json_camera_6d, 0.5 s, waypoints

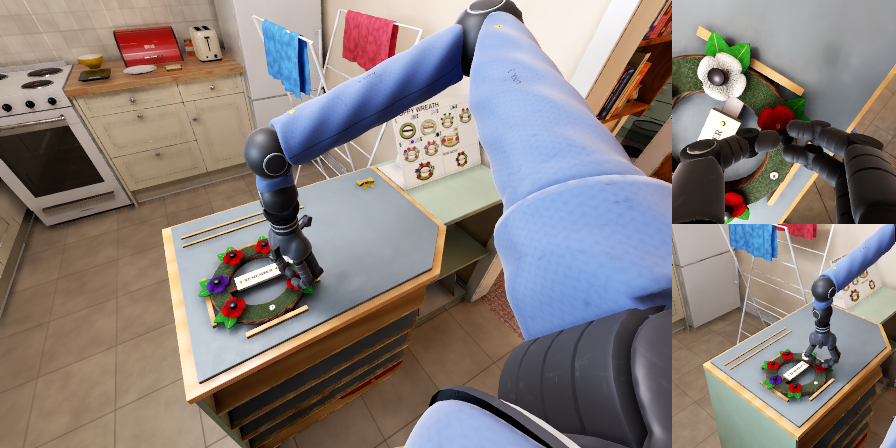R -101 141 754, 5 76 65, 82 34 -47, 4, tips 0 -16 159, 15 13 161, -15 9 159. Base. Camera 682, 0 -73 -68
{"arm": {"position": [-0.101, 0.141, 0.754], "rotation": [0.577, -0.556, 0.599, 0.815, 0.343, -0.467], "gripper": 0.004, "thumb": [0.000, -0.016, 0.159], "index": [0.015, 0.013, 0.161], "middle": [-0.015, 0.009, 0.159]}, "base": [0.000, 0.000, 0.000]}

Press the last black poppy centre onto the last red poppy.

{"arm": {"position": [-0.104, 0.139, 0.760], "rotation": [0.576, -0.555, 0.600, 0.816, 0.344, -0.465], "gripper": 0.000, "thumb": [0.000, -0.007, 0.154], "index": [0.015, 0.001, 0.153], "middle": [-0.015, 0.004, 0.157]}, "base": [0.000, 0.000, 0.000]}
